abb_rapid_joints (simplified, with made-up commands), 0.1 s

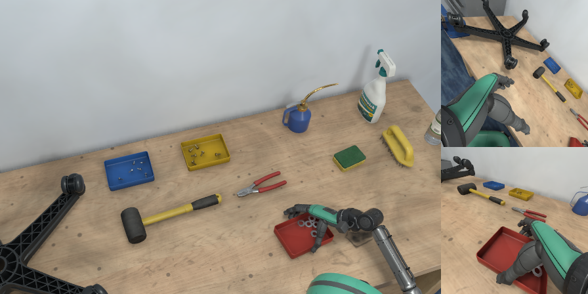R joints -46 9 76 137 93 -68 3, 235 -450 39, 33 44 -84, 87 -48 9, 96, tips 20 -17 120, 21 120 115, 2 104 124, -14 101 119, -28 116 93. L joints 79 46 -39 133 -106 88 -62, 424 21 248, 0 -81 -59, -90 -26 36, 96, tips 15 12 123, 21 -106 124, 4 -106 125, -13 -107 122, -28 -104 102. Torso joints 200. Camera 181 225 1294, 26 -54 -80, -89 -46 2
T_ROB_R: MoveAbsJ [-45.6,9.3,76.5,137.2,93.4,-68.1,3.5], v10, fine, tool0;
T_ROB_R: g_MoveTo 96.0;
T_ROB_R: Set_thumb [19.8,-16.6,120.3];
T_ROB_R: Set_index [21.1,119.5,115.2];
T_ROB_R: Set_middle [2.3,104.2,123.6];
T_ROB_R: Set_ring [-13.6,100.7,119.3];
T_ROB_R: Set_little [-28.0,115.8,93.5];
T_ROB_L: MoveAbsJ [78.6,46.1,-39.2,133.0,-105.8,87.5,-62.2], v10, fine, tool0;
T_ROB_L: g_MoveTo 96.0;
T_ROB_L: Set_thumb [15.0,12.0,123.1];
T_ROB_L: Set_index [21.1,-105.6,124.2];
T_ROB_L: Set_middle [4.0,-106.2,125.3];
T_ROB_L: Set_ring [-12.6,-106.9,121.5];
T_ROB_L: Set_little [-28.1,-104.4,102.2];
Set_torso [199.5];

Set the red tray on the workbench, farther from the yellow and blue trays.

T_ROB_R: MoveAbsJ [-45.6,9.3,76.5,137.3,93.5,-68.1,2.8], v10, fine, tool0;
T_ROB_R: Set_thumb [18.1,-11.1,121.9];
T_ROB_R: Set_index [21.0,120.2,115.9];
T_ROB_R: Set_middle [2.6,101.2,123.9];
T_ROB_R: Set_ring [-13.2,95.2,120.0];
T_ROB_R: Set_little [-27.9,117.1,92.3];
